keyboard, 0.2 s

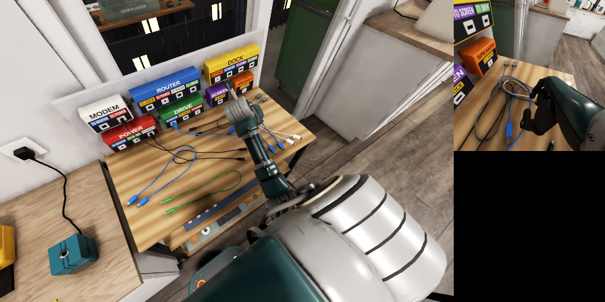R 78 584 534, -23 91 35, 89 4 46, 14, tips 18 26 107, 17 68 108, 6 43 74, -10 41 66, -22 39 59. Base. Head -34 57. Camera 665, 0 84 54, 100 0 0

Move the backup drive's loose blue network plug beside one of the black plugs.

> a3 f3 w3 q8
